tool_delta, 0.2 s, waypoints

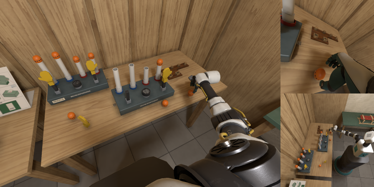R 394 639 618, -1 100 0, 8 0 100, 57, tips 15 11 124, 21 83 125, 4 82 125, -12 83 122, -27 86 109. Base. Head -25 48. Camera 721, 0 75 66, 100 0 0

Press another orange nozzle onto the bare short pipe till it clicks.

R500500501500500500501t501499499i500500499m500499500r500500500l500500500 B500500500
